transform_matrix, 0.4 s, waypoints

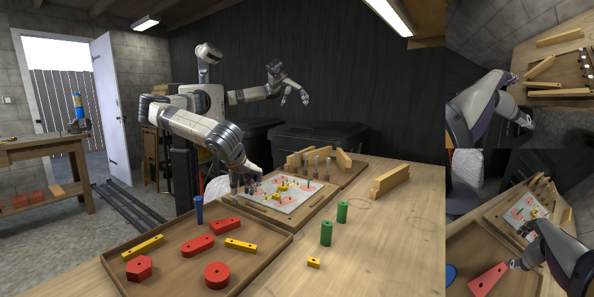R 394 -599 83, 0 1 -100, 32 95 1, 64, tips 15 7 125, 24 86 126, 6 86 125, -10 40 66, -22 39 59. L 527 46 314, 0 0 -100, -100 0 0, 96, tips 15 12 123, 21 -106 124, 4 -106 125, -13 -107 122, -28 -104 102. Base. Camera 533 -1194 384, -30 92 -24, 95 30 -4
right matrix: -0.949 0.316 0.001 0.394 0.316 0.949 0.009 -0.599 0.002 0.009 -1.000 0.083; gripper: 0.064; thumb: 0.015 0.007 0.125; index: 0.024 0.086 0.126; middle: 0.006 0.086 0.125; ring: -0.010 0.040 0.066; little: -0.022 0.039 0.059
left matrix: 0.001 -1.000 0.000 0.527 -1.000 -0.001 0.000 0.046 0.000 0.000 -1.000 0.314; gripper: 0.096; thumb: 0.015 0.012 0.123; index: 0.021 -0.106 0.124; middle: 0.004 -0.106 0.125; ring: -0.013 -0.107 0.122; little: -0.028 -0.104 0.102
base: 0.000 0.000 0.000

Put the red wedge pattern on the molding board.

right matrix: -0.986 -0.166 -0.005 0.366 -0.166 0.986 0.001 -0.644 0.005 0.002 -1.000 0.079; index: 0.024 0.087 0.126; little: -0.022 0.039 0.060
left matrix: 0.000 -1.000 0.000 0.528 -1.000 0.000 0.000 0.046 0.000 0.000 -1.000 0.314
